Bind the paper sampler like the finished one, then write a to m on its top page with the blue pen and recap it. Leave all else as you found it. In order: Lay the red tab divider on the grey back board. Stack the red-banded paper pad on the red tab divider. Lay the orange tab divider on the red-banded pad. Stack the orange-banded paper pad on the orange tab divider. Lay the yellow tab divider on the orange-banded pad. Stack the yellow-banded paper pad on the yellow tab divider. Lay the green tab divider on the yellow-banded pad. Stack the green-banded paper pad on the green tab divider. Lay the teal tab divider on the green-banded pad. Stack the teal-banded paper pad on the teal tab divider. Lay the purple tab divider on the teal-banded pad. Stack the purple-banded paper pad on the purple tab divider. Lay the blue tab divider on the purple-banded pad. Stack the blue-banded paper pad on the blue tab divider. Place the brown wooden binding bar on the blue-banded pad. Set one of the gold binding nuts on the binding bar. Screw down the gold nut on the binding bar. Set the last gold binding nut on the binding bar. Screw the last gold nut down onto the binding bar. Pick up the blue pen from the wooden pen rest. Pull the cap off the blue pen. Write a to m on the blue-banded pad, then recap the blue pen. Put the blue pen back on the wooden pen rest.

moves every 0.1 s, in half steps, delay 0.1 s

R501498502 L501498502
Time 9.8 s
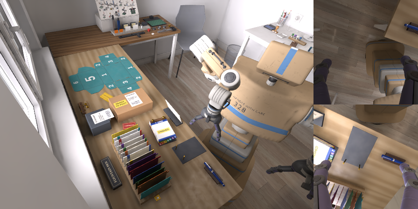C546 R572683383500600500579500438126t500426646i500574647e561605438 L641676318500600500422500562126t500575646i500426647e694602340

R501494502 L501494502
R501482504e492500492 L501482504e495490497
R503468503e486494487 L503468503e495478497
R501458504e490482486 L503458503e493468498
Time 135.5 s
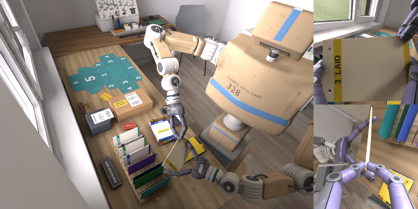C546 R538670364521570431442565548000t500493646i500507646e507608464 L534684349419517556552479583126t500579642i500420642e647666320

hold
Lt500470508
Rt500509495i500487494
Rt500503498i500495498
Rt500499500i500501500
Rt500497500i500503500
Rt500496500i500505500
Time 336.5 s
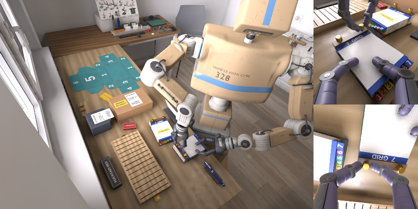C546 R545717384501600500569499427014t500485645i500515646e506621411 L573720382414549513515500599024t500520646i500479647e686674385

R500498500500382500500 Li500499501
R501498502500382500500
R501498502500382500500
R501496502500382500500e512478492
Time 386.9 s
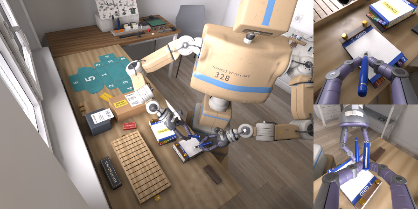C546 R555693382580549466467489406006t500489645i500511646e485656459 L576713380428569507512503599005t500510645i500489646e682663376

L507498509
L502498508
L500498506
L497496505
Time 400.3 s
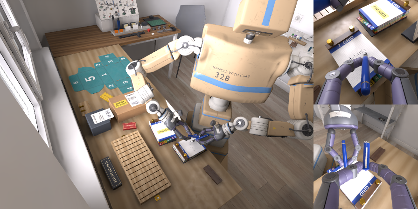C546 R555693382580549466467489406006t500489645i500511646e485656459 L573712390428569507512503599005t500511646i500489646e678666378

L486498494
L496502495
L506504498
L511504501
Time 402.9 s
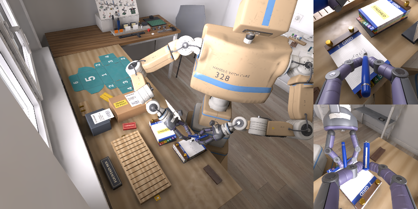C546 R555693382580549466468489406006t500489645i500511646e485656459 L572713390428569507512503599005t500511646i500489646e678666378

L487490504
L488494501
L498500501
L508506500
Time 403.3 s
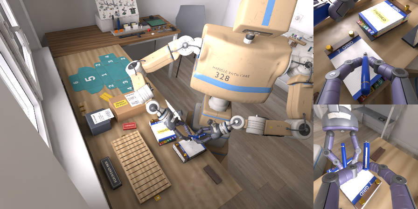C546 R555693382580549466467489406006t500489645i500511646e485656459 L569712391428569507512503599005t500511646i500489646e675666378

L513506501
L509500502
L508498500
L508498498
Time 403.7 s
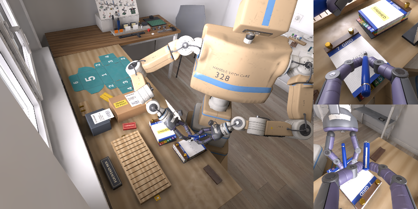C546 R555693382580549466468489406006t500489645i500511646e485656459 L571713391428569507512503599005t500511646i500489646e676666378

hold
L504496501
L502496501
L501498502
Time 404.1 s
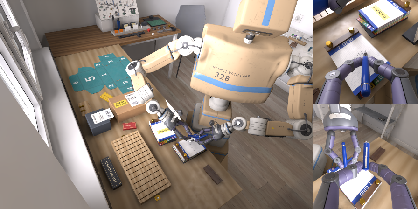C546 R555693382580549466467489406006t500489645i500511646e485656459 L572713390428569507512503599005t500511646i500489646e677666378

L501498504
L504498505
L504498507
L504498507
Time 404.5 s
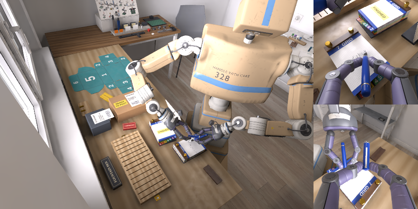C546 R555693382580549466467489406006t500489645i500511646e485656459 L572713391428569507512503599005t500511646i500489646e677667378

L499494504t500472483i500539474
L492488502
L484488502
L482492501
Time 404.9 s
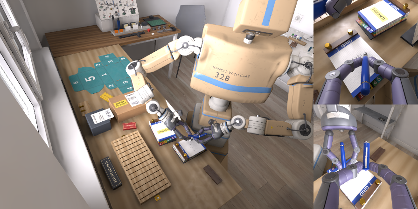C546 R555693382580549466467489406006t500489645i500511646e485656459 L570712391428569507512503599005t500511646i500489646e675666378

L489498499
L499502498
L506506498
L510506499
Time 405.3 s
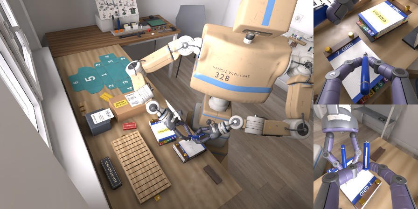C546 R555693382580549466467489406006t500489645i500511646e485656459 L568712391428569507512503599005t500511646i500489646e673666378

L509500502
L508496506
L512498507
L515498508
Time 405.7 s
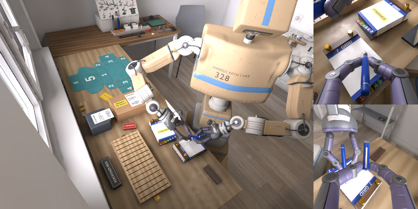C546 R555693382580549466468489406006t500489645i500511646e485656459 L570713391428569507512503599005t500511646i500489646e675667379

L510496507
hold
L497492503
L490488503
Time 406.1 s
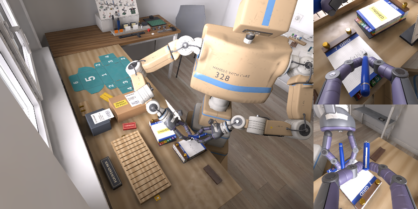C546 R555693382580549466468489406006t500489645i500511646e485656459 L571713392428569507512503599005t500511646i500489646e677667379

L486490502
L486494502
hold
hold
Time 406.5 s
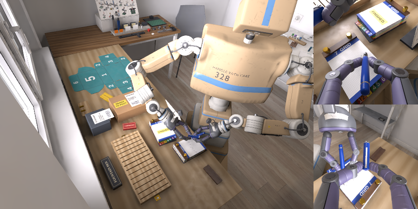C546 R555693382580549466467489406006t500489645i500511646e485656459 L568711393428569507512503599005t500511646i500489646e673667379

hold
L504500501
L506504498
L510506499e510498497
L512506499
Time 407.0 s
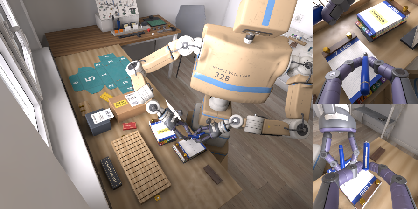C546 R555693382580549466468489406006t500489645i500511646e485656459 L568712392428569507512503599005t500511646i500489646e674667379

L511500501
L508498506
L508496506
L507498504
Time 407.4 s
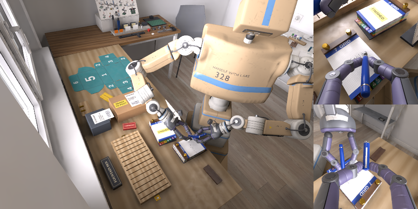C546 R555693382580549466467489406006t500489645i500511646e485656459 L570713393428569507512503599005t500511646i500489646e676667379

hold
L500496500
L498496499
L493498498
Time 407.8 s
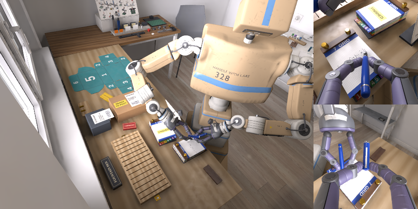C546 R555693382580549466467489406006t500489645i500511646e485656459 L571713393428569507512503599005t500511646i500489646e676667379

L494498500
L497496503
L502496506
L504498507
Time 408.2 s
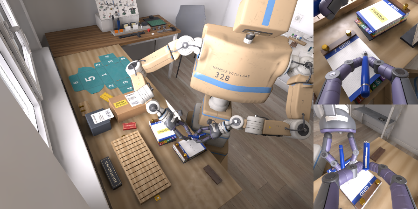C546 R555693382580549466467489406006t500489645i500511646e485656459 L569713393428569507512503599005t500511646i500489646e675667379

L508498506
L510498506
hold
L502498501
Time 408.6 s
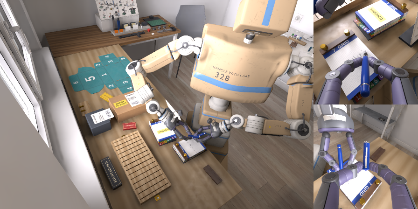C546 R555693382580549466468489406006t500489645i500511646e485656459 L570713394428569507512503599005t500511646i500489646e676667379

L498498499
L495496497
L495496497
L496498501
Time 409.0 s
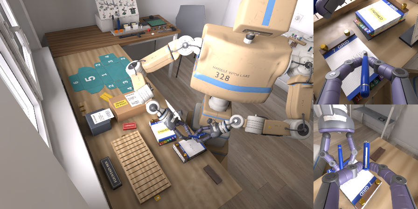C546 R555693382580549466467489406006t500489645i500511646e485656459 L570713393428569507512503599005t500511646i500489646e675667379

L497498505
L502498508
L506498507
L510498506
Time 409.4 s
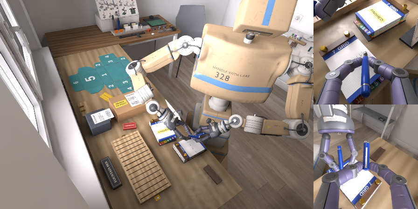C546 R555693382580549466467489406006t500489645i500511646e485656459 L569713394428569507512503599005t500511646i500489646e674667379

L507496504
L503494503
L497492503
L492490502
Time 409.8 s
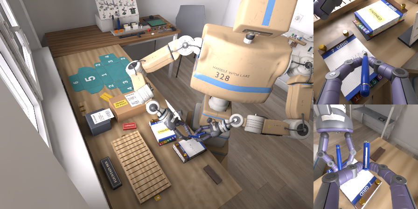C546 R555693382580549466468489406006t500489645i500511646e485656459 L570713395428569507512503599005t500511646i500489646e675668379

L494490502
hold
hold
hold
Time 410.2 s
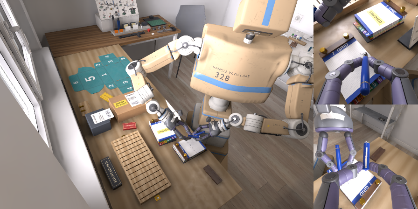C546 R555693382580549466467489406006t500489645i500511646e485656459 L568711395428569507512503599005t500511646i500489646e673667379

L512484497
L524472489
L545472475e542480478
L563478466e561478479
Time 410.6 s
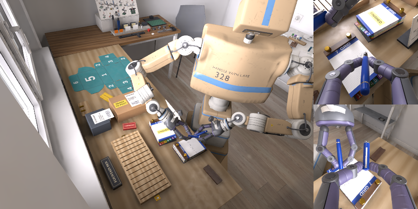C546 R555693382580549466468489406006t500489645i500511646e485656459 L572708393428569507512503599005t500511646i500489646e675666378

L562482468e558482486
L544488477e541488491
L522492488e519492495
Le505496496
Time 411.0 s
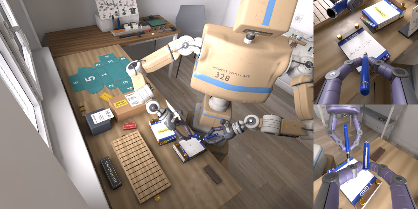C546 R555693382580549466468489406006t500489645i500511646e485656459 L583705386428569507512503599005t500511646i500489646e687662375

hold
hold
L506478484502508516500
L509456466507516533500
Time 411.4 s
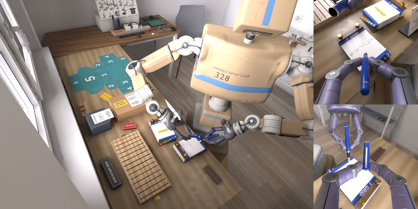C546 R555693382580549466467489406006t500489645i500511646e485656459 L583704386427568508513502599005t500511646i500489646e687662374

L514442454507520546500
L519436449505522555500
L524436452502518558500
L520444461499512554500
